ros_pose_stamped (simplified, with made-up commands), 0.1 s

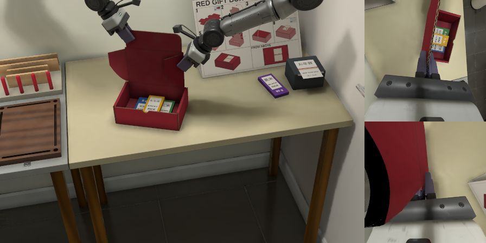R 178 -82 174, 2 61 -79, 100 -3 0, 5. L 195 107 267, -4 -53 -85, -100 6 1, 3. Base. Camera -1354 -324 1216, 76 13 -64, 14 -99 -3
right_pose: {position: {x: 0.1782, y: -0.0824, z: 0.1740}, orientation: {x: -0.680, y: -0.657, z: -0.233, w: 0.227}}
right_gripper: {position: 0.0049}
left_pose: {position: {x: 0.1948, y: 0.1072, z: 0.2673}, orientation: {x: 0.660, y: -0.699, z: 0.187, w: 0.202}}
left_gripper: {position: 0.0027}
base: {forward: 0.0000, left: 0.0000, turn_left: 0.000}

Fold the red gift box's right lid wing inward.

right_pose: {position: {x: 0.1758, y: -0.0815, z: 0.1740}, orientation: {x: -0.679, y: -0.657, z: -0.233, w: 0.227}}
right_gripper: {position: 0.0000}
left_pose: {position: {x: 0.1967, y: 0.1074, z: 0.2674}, orientation: {x: 0.667, y: -0.693, z: 0.191, w: 0.197}}
left_gripper: {position: 0.0001}
base: {forward: 0.0000, left: 0.0001, turn_left: 0.000}
